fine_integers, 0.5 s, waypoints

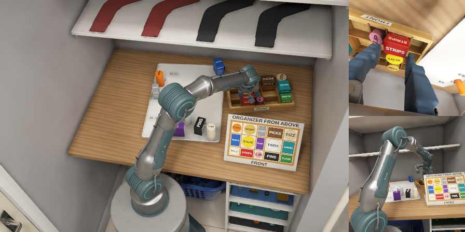R 576 -299 98, 37 14 -92, -31 95 2, 59. Base. Camera -626 -467 1526, 56 25 -79, 29 -95 -9
57618,-29906,9849,-4236,27132,1138,5932,0,0,0

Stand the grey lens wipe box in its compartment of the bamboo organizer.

57986,-14289,11319,2995,25400,-707,5932,20,-2,0
